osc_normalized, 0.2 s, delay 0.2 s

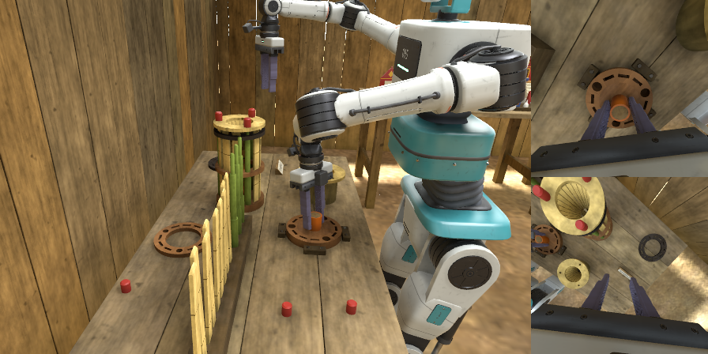R 498 -382 349, 0 0 -100, 51 -86 0, 48. L 331 1 43, -10 9 -99, -68 -73 0, 44. Base. Camera 399 957 608, 7 -91 -41, -100 -8 2

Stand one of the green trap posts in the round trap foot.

[0.000, 0.000, 0.000, 0.000, 0.000, 0.000, 0.25, 0.001, 0.000, 0.046, 0.000, 0.000, 0.000, 0.18, 0.000, 0.000, 0.000]
